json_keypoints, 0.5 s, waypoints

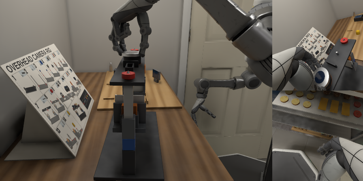R 300 -20 556, -62 1 -78, 73 36 -58, 104, tips 9 -10 133, 25 112 135, 7 113 135, -11 113 131. L 346 717 1084, -1 -3 -100, -100 -1 1, 50, tips 13 -16 134, 26 -82 136, 7 -82 135, -11 -47 60. Base. Camera 7 1220 1177, 51 -79 -33, -84 -54 0
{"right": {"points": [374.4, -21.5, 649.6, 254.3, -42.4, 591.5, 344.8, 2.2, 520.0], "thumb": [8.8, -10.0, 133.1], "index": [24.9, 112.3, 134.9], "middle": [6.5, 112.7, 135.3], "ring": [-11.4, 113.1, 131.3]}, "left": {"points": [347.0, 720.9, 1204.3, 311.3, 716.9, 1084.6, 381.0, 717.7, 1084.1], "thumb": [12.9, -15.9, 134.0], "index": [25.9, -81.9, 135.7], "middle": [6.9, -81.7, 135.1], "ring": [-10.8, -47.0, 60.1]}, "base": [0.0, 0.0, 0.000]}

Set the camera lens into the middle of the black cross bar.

{"right": {"thumb": [8.8, -9.9, 133.1], "index": [24.9, 112.2, 134.9], "ring": [-11.4, 113.0, 131.4]}, "left": {"points": [347.2, 720.1, 1191.9, 318.9, 716.1, 1072.1, 373.9, 716.8, 1071.7], "thumb": [14.9, -35.9, 131.0], "index": [24.7, -71.8, 134.2], "middle": [6.7, -73.3, 132.6], "ring": [-10.8, -46.4, 60.2]}, "base": [0.0, 0.1, 0.000]}
